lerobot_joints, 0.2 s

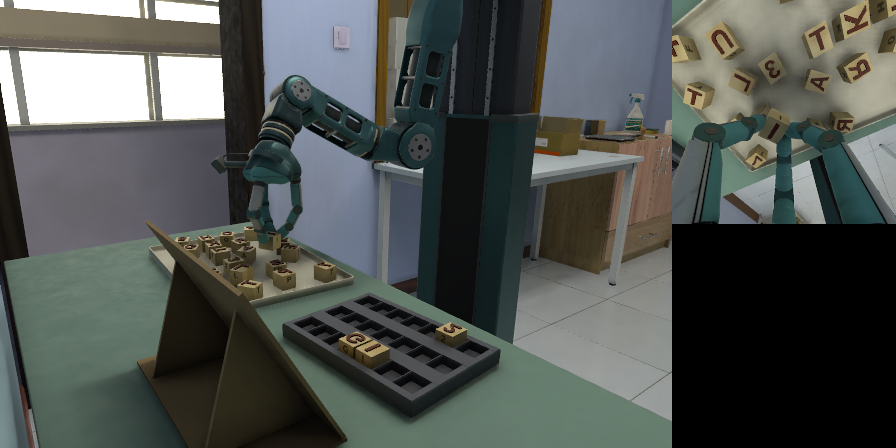R joints 22 2 116 25 -86 144, 421 -89 79, 0 0 -100, -94 -33 0, 19, tips 0 -33 153, 9 5 152, -9 5 153. Torso joints 701. Base. Camera 960 600 332, -69 -68 -27, -70 71 1
{"j1.pos": 22.1, "j2.pos": 2.4, "j3.pos": 116.1, "j4.pos": 24.9, "j5.pos": -86.5, "j6.pos": 144.4, "grip.pos": 13, "thumb_x.pos": 0.0, "thumb_y.pos": -32.7, "thumb_z.pos": 152.7, "index_x.pos": 8.7, "index_y.pos": 5.0, "index_z.pos": 152.5, "middle_x.pos": -8.8, "middle_y.pos": 5.1, "middle_z.pos": 152.9, "t1.pos": 700.7, "forward.pos": 0.0, "left.pos": 0.0, "turn_left.pos": 0.0}

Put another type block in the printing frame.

{"j1.pos": 13.7, "j2.pos": 3.9, "j3.pos": 115.2, "j4.pos": 27.0, "j5.pos": -88.6, "j6.pos": 142.2, "grip.pos": 2, "thumb_x.pos": 0.0, "thumb_y.pos": -19.7, "thumb_z.pos": 148.5, "index_x.pos": 1.9, "index_y.pos": 1.2, "index_z.pos": 149.0, "middle_x.pos": -2.7, "middle_y.pos": 1.6, "middle_z.pos": 149.9, "t1.pos": 700.7, "forward.pos": 0.1, "left.pos": 0.0, "turn_left.pos": 0.0}
